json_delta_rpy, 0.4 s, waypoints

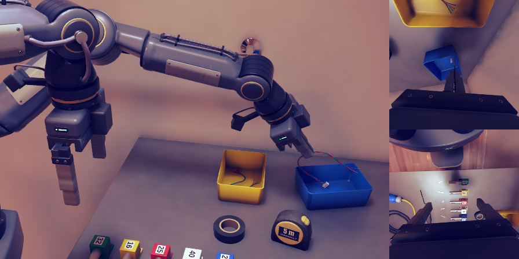R 371 73 232, 0 0 -100, 0 100 0, 110. L 737 380 106, 55 20 -81, 2 97 25, 2. Camera 610 -456 629, -12 86 -50, 99 14 0

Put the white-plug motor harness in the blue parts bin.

{"right": {"position": {"x": -0.3, "y": -0.1, "z": 0.1}, "rotation": {"roll": 0.1, "pitch": -0.1, "yaw": 0.0}}, "left": {"position": {"x": 14.4, "y": -15.2, "z": -49.4}, "rotation": {"roll": 4.3, "pitch": 8.1, "yaw": -9.9}, "grip": 0.00}}
